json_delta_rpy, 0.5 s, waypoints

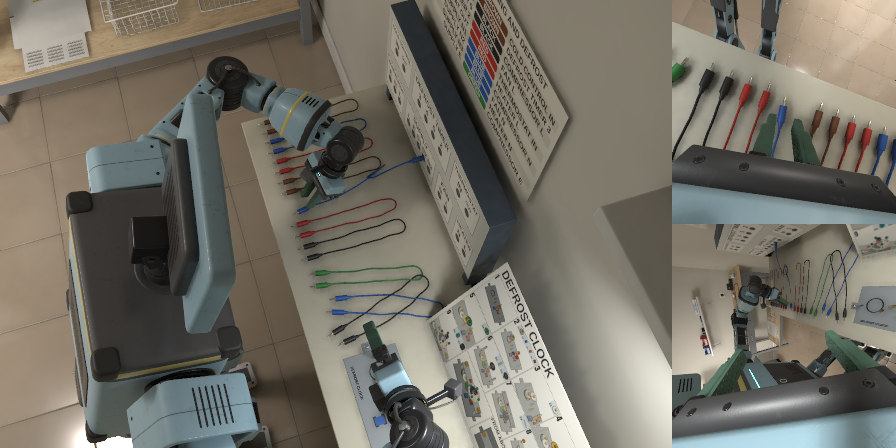R 407 -232 388, 2 84 -55, 23 -54 -81, 110. L 394 270 51, -49 -7 -87, -14 99 0, 23. Base. Camera 257 -527 1623, 10 41 -91, 96 -29 -2

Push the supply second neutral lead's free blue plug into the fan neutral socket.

{"right": {"position": {"x": -0.8, "y": -0.2, "z": 0.3}, "rotation": {"roll": -0.4, "pitch": -0.5, "yaw": -0.3}}, "left": {"position": {"x": -8.7, "y": 1.2, "z": -36.0}, "rotation": {"roll": 0.0, "pitch": 0.0, "yaw": 0.3}}, "base": {"forward": 0.2, "left": -0.4, "turn_left": 0.0}}
